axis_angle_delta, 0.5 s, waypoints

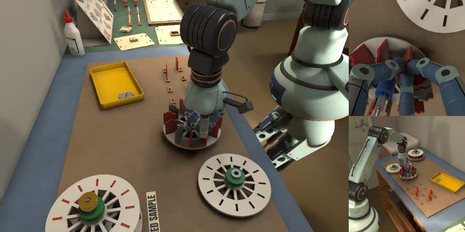R 389 395 88, -5 -5 -100, 89 46 -7, 1, tips 0 -11 147, 5 4 145, -7 4 146. Base. Camera 444 801 487, 3 -75 -66, -100 -4 0

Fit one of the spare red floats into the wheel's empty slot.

position: 0.0 0.0 0.0; gripper: 1.5; thumb: 0.0 -0.7 -0.1; index: 0.6 0.4 0.0; middle: -0.7 0.4 0.0
base: 0.0 0.0 0.0
